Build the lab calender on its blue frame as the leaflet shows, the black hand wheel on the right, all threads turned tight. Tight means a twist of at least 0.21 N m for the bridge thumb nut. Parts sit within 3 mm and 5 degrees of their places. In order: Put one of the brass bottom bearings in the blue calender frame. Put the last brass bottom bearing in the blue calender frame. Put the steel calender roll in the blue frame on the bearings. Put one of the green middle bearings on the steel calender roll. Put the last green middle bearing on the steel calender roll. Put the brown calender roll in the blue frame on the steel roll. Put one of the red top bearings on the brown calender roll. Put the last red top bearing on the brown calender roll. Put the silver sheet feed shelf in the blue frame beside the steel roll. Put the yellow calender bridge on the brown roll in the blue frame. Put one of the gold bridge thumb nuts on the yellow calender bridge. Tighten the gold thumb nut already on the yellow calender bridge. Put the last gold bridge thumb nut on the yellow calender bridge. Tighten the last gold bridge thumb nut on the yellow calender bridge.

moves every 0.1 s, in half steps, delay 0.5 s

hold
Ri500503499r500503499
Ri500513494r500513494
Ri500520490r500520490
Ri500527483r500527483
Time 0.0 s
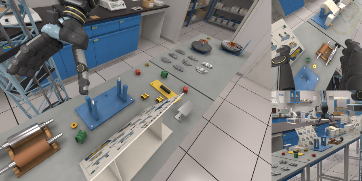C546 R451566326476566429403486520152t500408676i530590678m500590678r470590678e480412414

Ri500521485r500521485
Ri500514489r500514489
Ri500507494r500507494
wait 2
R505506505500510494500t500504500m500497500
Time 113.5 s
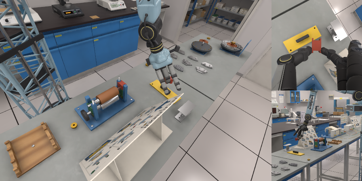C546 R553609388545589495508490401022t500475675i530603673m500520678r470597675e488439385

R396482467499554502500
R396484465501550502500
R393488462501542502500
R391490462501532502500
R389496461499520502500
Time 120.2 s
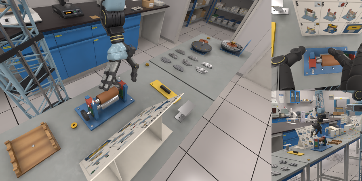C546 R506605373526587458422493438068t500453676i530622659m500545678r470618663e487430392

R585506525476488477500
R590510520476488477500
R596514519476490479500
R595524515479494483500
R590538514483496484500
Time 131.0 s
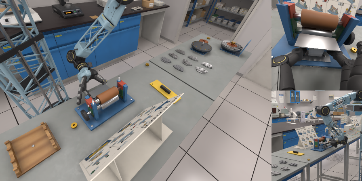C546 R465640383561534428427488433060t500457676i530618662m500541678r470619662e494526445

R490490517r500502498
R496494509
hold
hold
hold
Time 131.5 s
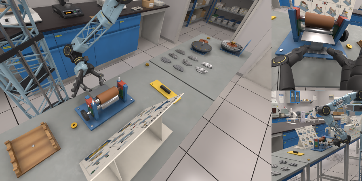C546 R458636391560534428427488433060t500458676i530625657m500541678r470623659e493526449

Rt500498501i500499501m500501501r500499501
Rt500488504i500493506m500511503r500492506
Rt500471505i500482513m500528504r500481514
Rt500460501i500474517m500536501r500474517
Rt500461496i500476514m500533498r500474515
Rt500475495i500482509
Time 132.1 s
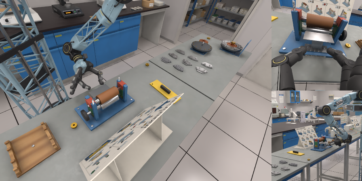C546 R457635394561534428427488433060t500457676i530625657m500541678r470625657e493526450

Rm500513497
Rt500495498m500507498
hold
R503496505502500499500t500501499i500497500m500498499r500496500
R514486521504502501500t500505500i500494500m500494500r500493500
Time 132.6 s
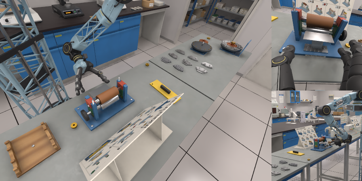C546 R457635394561534428427488433142t500415679i530597675m500581681r470596676e493526450

R528478538507502504500t500508500i500491500m500491500r500491500
R542472549512502505500t500510500i500490500m500490500r500491500
R553470552516502506500t500510500i500490500m500490500r500490500
R564470554521504509500t500509499i500490499m500490499r500490499
R574474553526504512500t500507499i500490499m500490499r500490499
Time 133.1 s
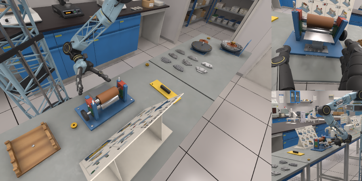C546 R457634394561534428427488433152t500410676i530588678m500587678r470588678e493525450

R581480549532502512500t500506500i500490500m500489500r500490500
R585484542536502513500t500506500i500490500m500489500r500490500
R588488537539502515500t500508500i500489500m500489500r500489500e510370425
R587492531541502516500t500509500i500488500m500489500r500488500e503378406
R586498527544502518500t500509500i500488500m500489500r500488500e496388389
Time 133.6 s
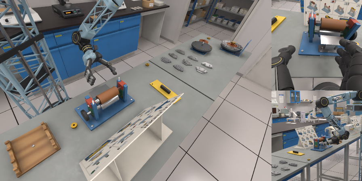C546 R470628408556547432426493434124t500424676i530572678m500571678r470572678e499505449

R584500522546502519500t500509500i500489500m500489500r500488500e488398375
R581502516547502521500t500510500i500489500m500489500r500489500e481412377
R578502515545502521500t500510500i500489500m500488500r500489500
R579500509543502522500t500510500i500488500m500488500r500489500
R580498504539500523500t500510500i500488500m500488500r500488500
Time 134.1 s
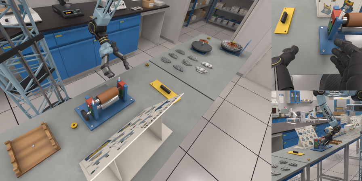C546 R491625418547573450424504435098t500434676i530555678m500555678r470555678e502473433

R582498497533498523500t500510500i500488500m500490500r500488500
R583498493526498520500t500511500i500495500m500495500r500495500
R578500490519498518500t500512500i500496500m500496500r500496500
R575500487514498515500t500512500m500498500
R569500486509496512500i500499500m500500501r500499500
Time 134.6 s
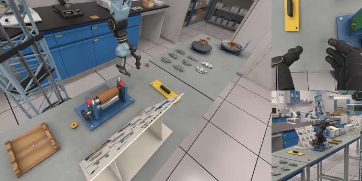C546 R511626423531593480420514441067t500447676i530538678m500537678r470538678e498452406

R565500487506496509500t500503499i500497500m500498500r500497500
R559502487504496507500t500502500i500499500m500499500r500499500e506524602
R565504479502496508500t500504500e508538570
R577508470502496508500t500505499i500499499m500498499r500499499e510552553
R584512466502496506500t500501500i500501500m500501500r500501500e511562543
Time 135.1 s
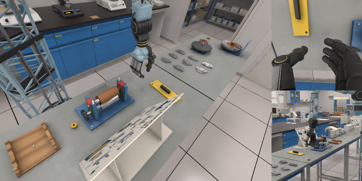C546 R531626421516599498419512442043t500462676i530529678m500529678r470529678e496445412

R583518468502494506500t500502500m500501500e512570524
R575518470501494504500
R565520471501496504500
R552518476501498502500
R539516484500498500500
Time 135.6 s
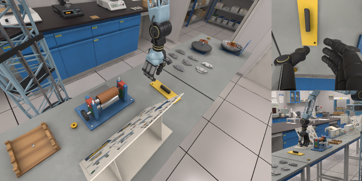C546 R549627416508600502421508440036t500468676i530527678m500528678r470527678e498452436

R526512489
R516508492
R507506494
hold
hold
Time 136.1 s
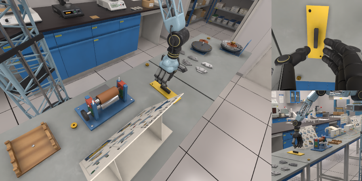C546 R566632409504600503423505437036t500469676i530528678m500529678r470529678e501469439

R500512500500498500500t500501500m500499500
R501528498t500504500i500496500m500496500r500496500
R501540498t500505500i500495500m500495500
R501542498r500495500
R500536500t500503499i500499500m500499500r500499500
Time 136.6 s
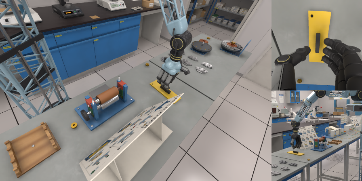C546 R569634408504600504423505436036t500469676i530528678m500529678r470529678e502474437

R498530501t500509497i500496499m500496499r500496499
R502520499t500503500i500497500m500497500r500498500
R499512498t500503501i500496500m500496500r500496500
Rt500502502i500496501m500496501r500497501
R500500500t500503500i500496500m500496500r500496500
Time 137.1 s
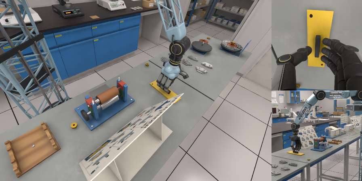C546 R569642407504600504424505436027t500474676i530524678m500524678r470524678e502480436

Rt500505500i500495500m500495500r500495500
Rt500505500i500495500m500495500r500495500
Rt500499500i500501500m500499500r500495500
Rt500506498i500497499m500497499r500497499
Rt500515493i500492496m500492496r500493497
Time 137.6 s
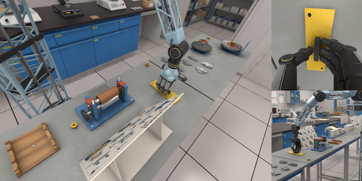C546 R569646407504600504424505436017t500479676i530519678m500519678r470520678e502485435

Rt500525488i500487495m500487495r500489495
R500496500i500487495m500487495r500489495
R498482501498498501500t500524488i500487495m500487495r500488495
R498464499500494500500
R495446495500486500500t500523489
R487434491500478500500
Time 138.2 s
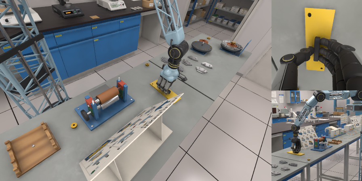C546 R569646407504600504424505436011t500482675i530517678m500516678r470516678e502485435

R481428489500468500500
R474426486500460500500
R464432480501454502500
R459434476501452502500
R454440475501452502500
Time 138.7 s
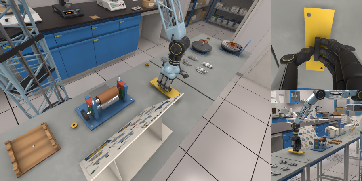C546 R568639407504600503428505431010t500483675i530517678m500516678r470516678e502479435

R449444472500454500500
R445450471500454500500
R443454469501454502500
R442456467499452502500
R440460466499452502500
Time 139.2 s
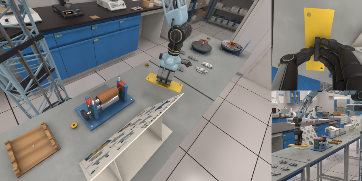C546 R560622402503600504459505409010t500483675i530517678m500516678r470516678e500459429

R438462467501454502500
R437464465501454502500
R438466467501454502500
R436468467501452502500
R435470465500452500500
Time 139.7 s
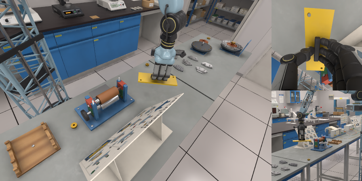C546 R546610395501600504500504400010t500483675i530517678m500516678r470516678e495441417

R435472463500454500500
R432474462501458502500
R428474463501462502500
R423474458500470500500
R414474454500480500500
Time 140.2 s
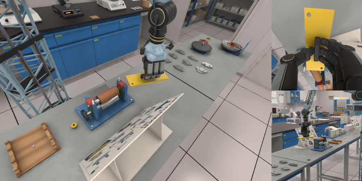C546 R530602386498600504541504409010t500483675i530517678m500516678r470516678e488428404

R409478451501490502500
R406482450501496502500
R414492454
R424500460
R443512469
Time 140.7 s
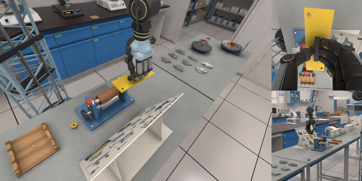C546 R511596376498600503569504427010t500483675i530517678m500516678r470516678e479418391

R459522478
R476528488
R488528493
R496520499
R500512500
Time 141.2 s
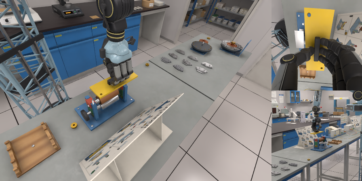C546 R489594365497600503571504430010t500483675i530517678m500516678r470516678e469412377

hold
hold
hold
hold
R499498502
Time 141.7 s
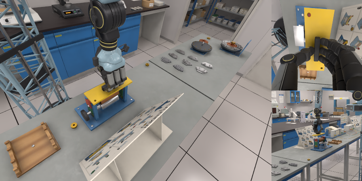C546 R485600362497600503571505430010t500483675i530517678m500516678r470516678e469417370

R495498503498500499500
R493498506
R492498508498500499500
R492498508
R490498509498500499500
R492498508
R492498510497502497500t500522490i500487496m500486495r500487495
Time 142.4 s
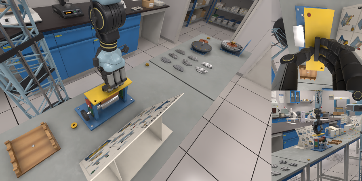C546 R485601363497600503571504430010t500483675i530517678m500516678r470516678e470418371

R492500510
R492500508498500499500
R492500508498500499500
R492500508
R493502506
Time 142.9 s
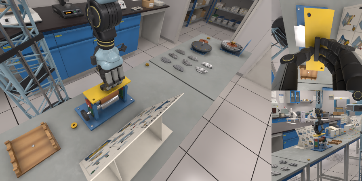C546 R483601365499600501571502430010t500483675i530517678m500516678r470516678e471417372

R496504501
R500508500
R500508500
R500508500
R500504500
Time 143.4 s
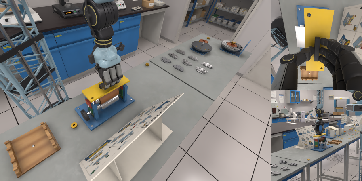C546 R481602367500600499570499429010t500483675i530516678m500516678r470516678e471417373

R500502500
hold
hold
hold
R500508500
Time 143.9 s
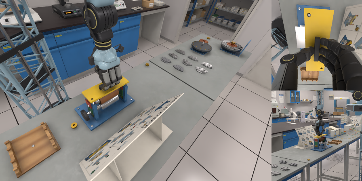C546 R481604367500600499570499429010t500483675i530516678m500516678r470516678e472419372

R500518500
R498522501
R500518500t500517493i500490496m500489496r500490496
R500512500t500506498i500497499m500496499r500496499
R500506500t500499500i500501500m500501500r500501500
hold
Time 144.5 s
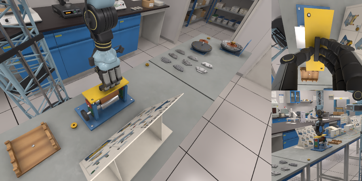C546 R481605367500600499570499429010t500483675i530516678m500516678r470516678e473421372

Ri500501500m500501500r500501500
Rt500500499i500501500m500501500r500501500
Rt500498500i500503500m500503500r500503500
Rt500493500i500507500m500508500r500507500
Rt500491501m500506500
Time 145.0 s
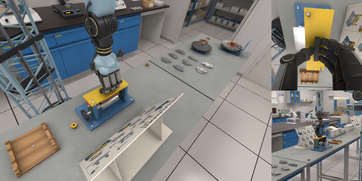C546 R481610367500600499570499429013t500481675i530518678m500517678r470517678e475425370

Rt500495501i500504500r500504500
hold
R500486500
R501470502
R504456507499500498500
R506454515
R516462531499498498500
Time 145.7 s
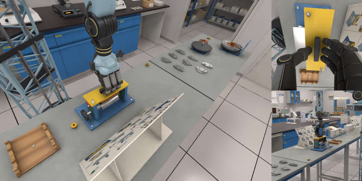C546 R481610367500600499570499429028t500474676i530525679m500524679r470524678e475425370

R527472547497496497500
R538486567497494495500t500496500i500503500m500504500r500504500
R546498583497492495500t500493500i500507500m500507500r500507500
R551510592498490494500t500493500r500507500
R554514596498488492500
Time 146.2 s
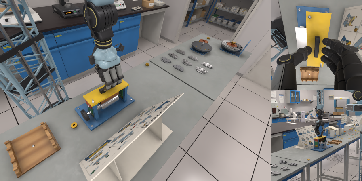C546 R481602368501600499570498429028t500473676i530525679m500525679r470524678e472418374

R552516596496488493500
R552518596496490493500
R552520598496490493500
R554520596496490493500
R553520594494488493500
